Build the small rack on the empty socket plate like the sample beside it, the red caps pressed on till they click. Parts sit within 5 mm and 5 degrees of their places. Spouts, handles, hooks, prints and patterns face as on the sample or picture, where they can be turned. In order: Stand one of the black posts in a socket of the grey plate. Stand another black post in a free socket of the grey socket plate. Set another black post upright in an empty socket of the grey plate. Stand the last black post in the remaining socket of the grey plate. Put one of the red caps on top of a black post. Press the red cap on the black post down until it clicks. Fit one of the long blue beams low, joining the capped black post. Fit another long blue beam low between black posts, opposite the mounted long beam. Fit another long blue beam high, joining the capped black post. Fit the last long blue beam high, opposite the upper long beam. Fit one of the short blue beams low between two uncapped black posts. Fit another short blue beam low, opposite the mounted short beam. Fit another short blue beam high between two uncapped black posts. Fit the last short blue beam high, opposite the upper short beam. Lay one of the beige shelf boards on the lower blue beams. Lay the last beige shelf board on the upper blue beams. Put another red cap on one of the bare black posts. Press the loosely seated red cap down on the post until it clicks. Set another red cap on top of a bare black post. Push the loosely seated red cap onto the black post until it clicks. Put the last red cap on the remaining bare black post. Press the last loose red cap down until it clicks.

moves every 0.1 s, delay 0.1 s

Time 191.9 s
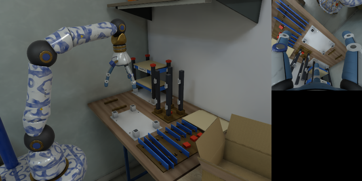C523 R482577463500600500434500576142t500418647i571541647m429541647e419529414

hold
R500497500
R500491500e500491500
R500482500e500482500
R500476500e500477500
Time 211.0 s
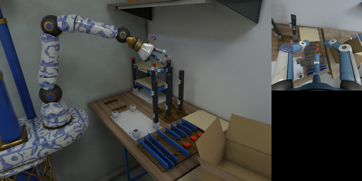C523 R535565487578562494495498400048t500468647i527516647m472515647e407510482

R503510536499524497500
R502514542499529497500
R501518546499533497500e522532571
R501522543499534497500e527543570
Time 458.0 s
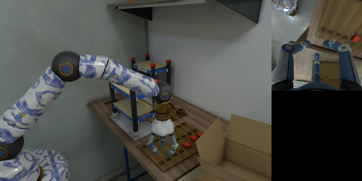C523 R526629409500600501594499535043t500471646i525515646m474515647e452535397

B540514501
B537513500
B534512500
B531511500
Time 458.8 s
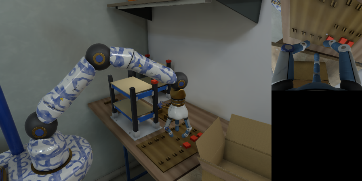C523 R543629431500600501593500536043t500471646i525515646m474515647e469535419

B509503500
hold
hold
hold
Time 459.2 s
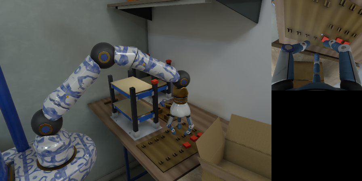C523 R545629432500600501593499536043t500471646i525515646m474515647e471535421

hold
hold
hold
R502504501
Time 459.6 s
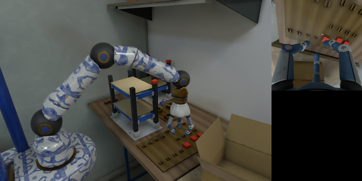C523 R545629432500600501593499536043t500471646i525515646m474515647e471535421

R504509503
R509517505
R512524507
R514528508
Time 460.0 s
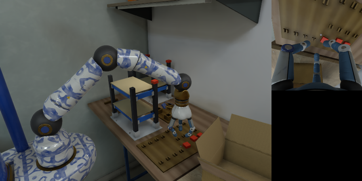C523 R548636434500600501594500535043t500471646i525515646m474515647e475540422

R513527508
R509520506
R506512504
R502506502
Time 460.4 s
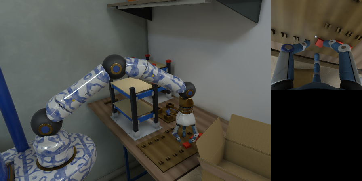C523 R552645437500600500593500536043t500471646i525515646m474515647e480548424

hold
R500500500500501500500
hold
hold
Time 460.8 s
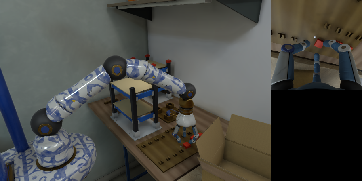C523 R553645437500600500594500535043t500471646i525515646m474515647e480549424

hold
R500503500500499500500
R499508499
R499515498500499500500
R499519498500498500500
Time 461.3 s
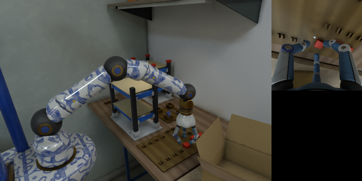C523 R553647437500600500593500536043t500471646i525515646m474515647e481550424

R499516499
R499512499
hold
hold
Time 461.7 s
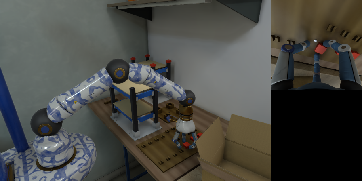C523 R552654436500600500593500537043t500471646i525515646m474515646e483552424

hold
R500500500500499500500t500504500i496498500m504498500
hold
Rt500504500i496498500m504498500
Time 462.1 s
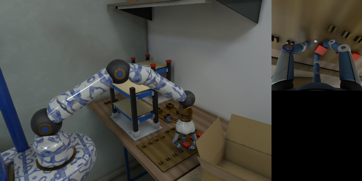C523 R552654436500600500593500538037t500474646i523513646m477513647e483552424

Ri497498499m504498499
Rt500511496i486491494m515491494
Rt500520491i475486486m525486486
Rt500520490i473486483m527486483
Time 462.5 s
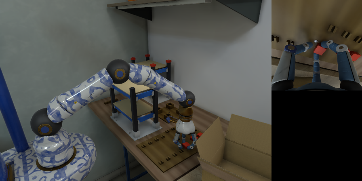C523 R552654436500600500593500538020t500487642i519506645m481506645e483552424

Rt500491505i501505502m499505502
Rt500487506
Rt500486506i502507503m499506503
Rt500495501i500506501m500506501
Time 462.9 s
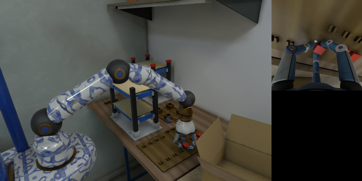C523 R552654436500600500593500538032t500476647i522511647m479510647e483552424

Rt500501499m501505500
Ri498502500
hold
Rm501500500
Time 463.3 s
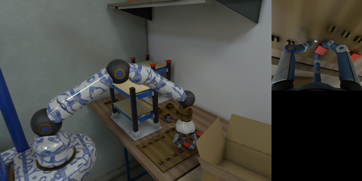C523 R552654436500600500593500538034t500476646i521514647m479515647e483552424

R500498500i498500499
R500492500m502499499
R499483500i498499499m503498499
R496472501m503497499
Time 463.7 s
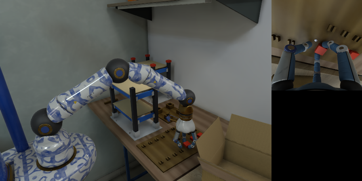C523 R552650436500600500593500538033t500477646i521514647m479514647e482550424

R490462504501500501500i498498499
R481455508501499502500i497498499m503498499
R473450511501498503500
R468447513501497504500i497498499
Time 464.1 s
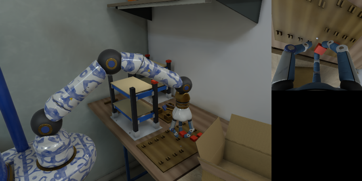C523 R545632439498600502592501539032t500477646i521512647m479512647e473538423

R466445514501497505500m503499499
R466444515501497505500i496499499
R467445515501498504500m504499499
R466445514501498505500
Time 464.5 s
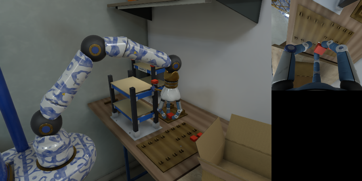C523 R530609446493600503590504543031t500477646i521511647m479512647e460526422

R465446515501497505500
R464447516501497505500
R461451517501497506500
R456457519502496507500
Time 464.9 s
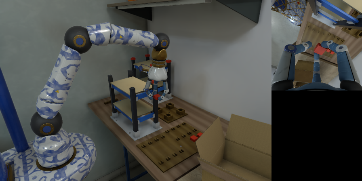C523 R515587452487599505588509547031t500477646i521511647m479511647e448518421

R454466520502495508500
R455478520501495508500i496499499m504499498
R462488517501496507500
R473495512501497506500i495499499m505499498
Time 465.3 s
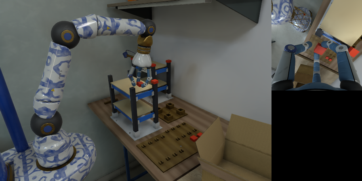C523 R495577461477597506583517553031t500477646i521511647m480511646e439514419

R484499507501498504500m504500499
R493500503i495500499
R498500501
Rm505500499
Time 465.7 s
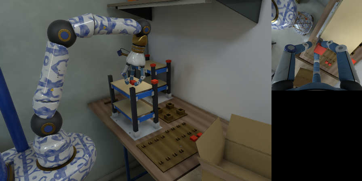C523 R492577462475597506582518554031t500477646i521512647m479511646e438514419

hold
hold
R500505501501501499500i495499498
R499510502503501498500
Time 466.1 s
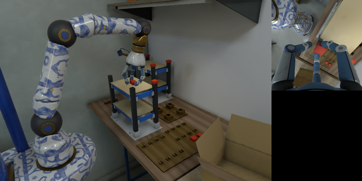C523 R492578463475597507582517554031t500477646i520512647m479512647e438513419

R498510501
R497508501501501499500
R495506502
R493503502i495500498
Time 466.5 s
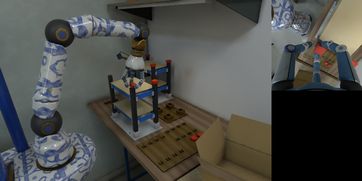C523 R491581464477597509583515553031t500477646i520512647m479512647e436513418

R493501501500500497500m506500498
R494501501499500493500
R495503501498500488500
R497505500497500485500
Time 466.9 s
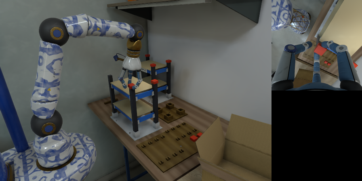C523 R489583464489599507585506553031t500477646i520512646m480512646e430511416

R499505500497500486500i494499499
R500504500498500489500
R501502500499500494500
Ri494498498
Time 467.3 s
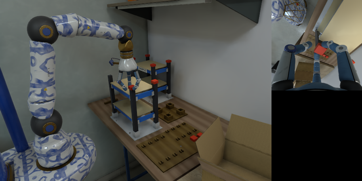C523 R489584464502600504585496553031t500477646i520512647m480512647e424509414

Rm506499499
hold
hold
Rm506499498
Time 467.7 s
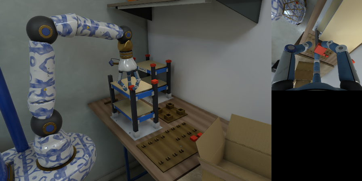C523 R489584464502600504585496553031t500477646i521512647m480512647e424509414

Rt500497500i496500498m503500498
Rt500493500i501503498m499503498
Ri502503498m498503498
Ri502503499m498503499
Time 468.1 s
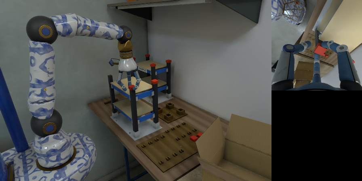C523 R489584464502600504585496553038t500471646i522514645m478514646e424509414

Rt500499500i502502500m497503500
Ri503501501m497501501
R500499500i503500501m497500501
R500496500
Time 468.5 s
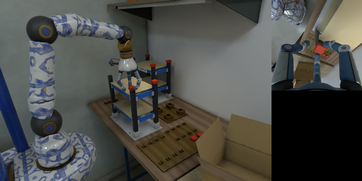C523 R489584464502600504585496553043t500470646i525515646m475516646e424509414

R500492500
R502489501499500500500
R504488502498500501500
R506492503498500501500
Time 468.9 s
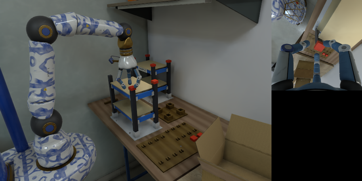C523 R490580464501600502585498553044t500470646i525515646m474515646e425509415

R507497504498500502500
hold
R502500501
R500499500
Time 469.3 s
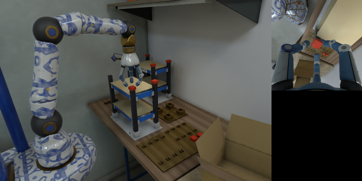C523 R492579465500600501585500553044t500470646i525515646m474515646e428510416

hold
Rt500502500i499499500m501499500
Rt500508500i494496500m506496500
Rt500512500i491495500m509494500
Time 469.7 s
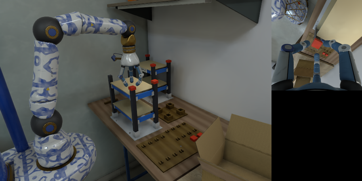C523 R492579465500600501585500553039t500473646i524514646m476514646e428510416

Rt500512500i491495500m510494500
Rt500511500i490494500m510494500
Rt500503499i496498499m504498499
Rt500512494i485491492m515491492
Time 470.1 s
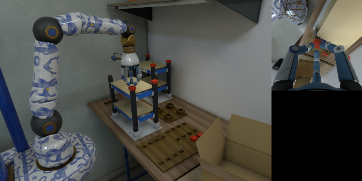C523 R492579465500600501585500553014t500486646i513508646m487508646e428510416

Rt500503500i497498500m503498500
Rt500504499i495497498m506497498
Rt500506498i492496496m508496496
Rt500499501i501501501m499501501
Rt500501500i498499500m502499500
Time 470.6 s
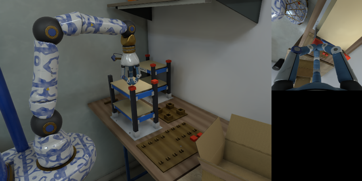C523 R492579465500600501585500553002t500491645i508504644m493504645e428510416

R500501500t500497502i503502503m497502503
R501504500499500500500t500502499i498499499m502499499
R501508500t500498502i502501502m498501502
R501509500t500498501m498501501
R500508500
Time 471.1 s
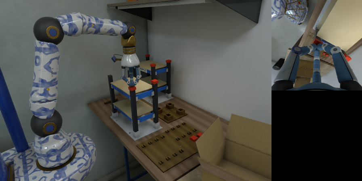C523 R492582465500600500585500553004t500490646i509505646m492505646e428510417

R500509500
R500512500t500498501i502501501m498501501
R500514500
R501516501
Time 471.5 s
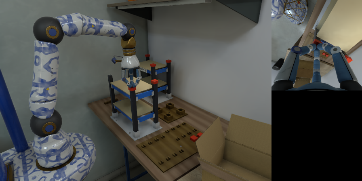C523 R492582465500600500585499553004t500490645i509505646m491505645e428510417

R501517501t500497502m497501502
Rt500500501i499499500m501499500
Rt500504498i493496496m507496496
Rt500509496i488492493m512492493
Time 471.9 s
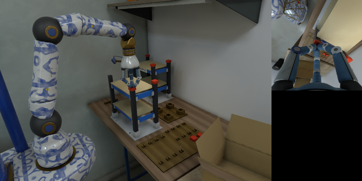C523 R492582465500600500585500553001t500492644i507505644m493505644e428510417

Rt500509496i487491492m513491492
Rt500513494i482488488m518488488
R502514502t500513493i481488487m519488487
R502509502t500508496i487492492m513492492
R502502502t500497501i499499499m501499499
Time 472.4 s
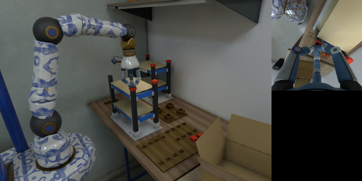C523 R492583465500600500585500553000t500494643i505504643m495504643e429511417

R503492501t500490503i508504503m492504503
R506483499t500491503i508504503
R516482496t500488503i511506503m489506503
R529489494t500487501i513507501m487507501
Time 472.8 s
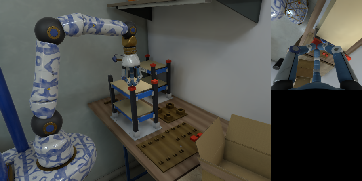C523 R495577465500600500585500553016t500483646i514508646m487508646e430511418

R544494492500501500500t500487501i512507501m488507501
R553495489t500492500i508505500
R557503488
R558513488m498501500
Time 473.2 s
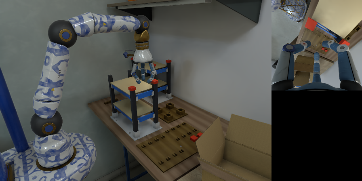C523 R513575461499600500585500552041t500471647i524514647m476514647e445517423

R554527489500501499500
R549538489
R542547491
R536552492
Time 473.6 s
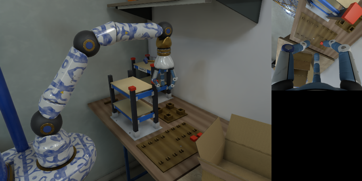C523 R537590455499600500586501552043t500470647i525515647m474515647e462528426

R531556493
R529557494
R528557494
R528557494
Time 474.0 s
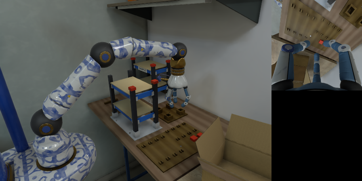C523 R548611453499600500586501551043t500470647i525515647m474515647e474541427

R528557494
R527556495500501499500
R524550496
R519541496
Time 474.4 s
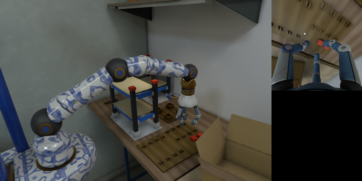C523 R561636450499600500586501551043t500470647i525515647m474515647e485559428

R514528497
R509517499
R504508500
hold
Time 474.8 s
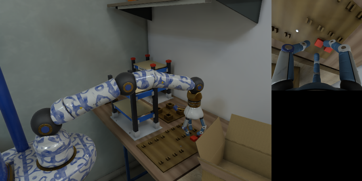C523 R565645449500600500586500551043t500470647i525515647m474515647e488568427

hold
hold
hold
R500504499
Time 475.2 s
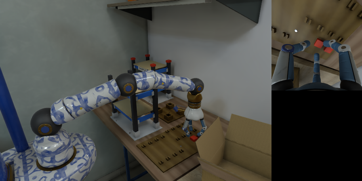C523 R565645449500600500586500551043t500470647i525515647m474515647e488568427

R500509499501499500500
R499515498501498500500
R498519498500498500500
R498517499500498500500
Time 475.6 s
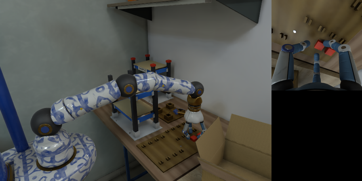C523 R565652448500600500585500553043t500470647i525515647m474515647e489569427

R499512499
hold
hold
R500500500
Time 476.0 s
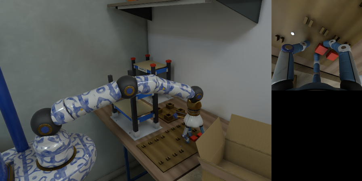C523 R565654448500600501585500553043t500471647i525515647m475514647e489570427

Rt500505500i496497500m505497500
hold
Rt500505500i496498500
Rt500504499i495497498m505497498
Rt500510496i487493494m513493494
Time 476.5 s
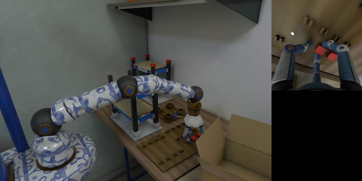C523 R565654448500600501585500553032t500477646i521512646m479512647e489570427

Rt500515493i480489489m520489489
Rt500510495i483492492m517492492
Rt500492504i500505502m499505502
Rt500488506i501506503m498506503
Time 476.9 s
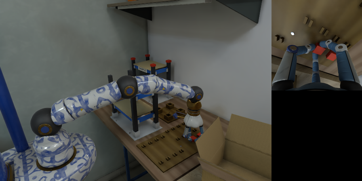C523 R565654448500600501585500553026t500482645i521509646m479508646e489570427

Ri501506502m499507502
Rt500497501i499504501m501505501
hold
hold
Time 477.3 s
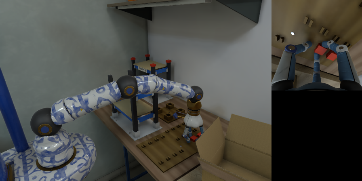C523 R565654448500600501585500553033t500476647i521513648m479513647e489570427

R500495500
R500488501i498500500
R497476501i498499499m502500499
R493466501i497498499m502499499
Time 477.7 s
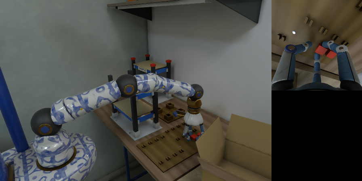C523 R564649448500600501585500553034t500476647i521514648m479514648e488567427

R483458503
R473454505i497498499m502498499
R466451507499500500500m503498499
R463449508i497498498m503498498
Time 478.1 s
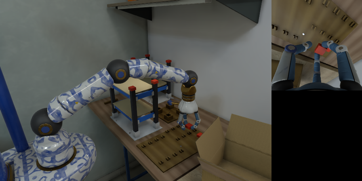C523 R554630450501600501585499553033t500476647i521512647m479513647e479547427

R462448508
R462448508
R462449510m504499499
R461451513
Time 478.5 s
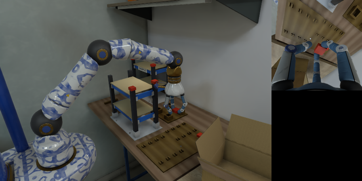C523 R538608454501600500585499553032t500476647i521511646m479512646e463530426

R460453516499500502500
R458456520i496500499
R457461526499500501500
R456465531
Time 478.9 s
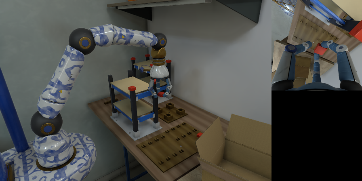C523 R520590463500600499585500553031t500476647i521511647m479512646e449520425

R456472537499500501500m504499499
R457479541
R456485544498500501500
R456489546498500501500
